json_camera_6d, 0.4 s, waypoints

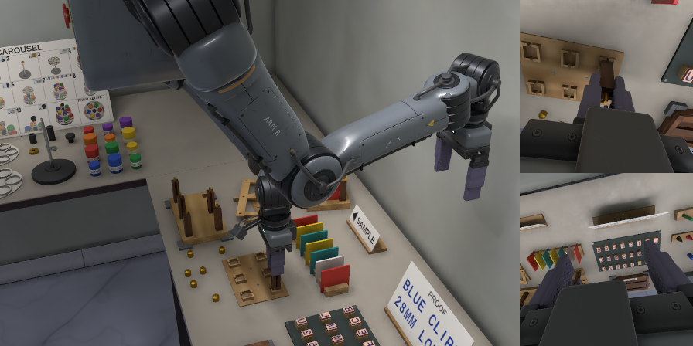R 370 10 1201, 3 84 54, 29 51 -81, 94. L 36 212 1451, 3 84 54, 29 51 -81, 18. Base. Camera 1035, -3 -84 -54
{"right": {"position": [0.370, 0.010, 1.201], "rotation": [0.957, -0.178, 0.229, 0.289, 0.510, -0.810], "gripper": 0.094}, "left": {"position": [0.036, 0.212, 1.451], "rotation": [0.956, -0.179, 0.233, 0.293, 0.509, -0.809], "gripper": 0.018}, "base": [0.000, 0.000, 0.000]}

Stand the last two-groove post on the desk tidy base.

{"right": {"position": [0.370, 0.010, 1.201], "rotation": [0.957, -0.178, 0.229, 0.289, 0.510, -0.810], "gripper": 0.094}, "left": {"position": [0.035, 0.198, 1.444], "rotation": [0.956, -0.180, 0.233, 0.293, 0.509, -0.809], "gripper": 0.008}, "base": [0.000, 0.000, 0.000]}
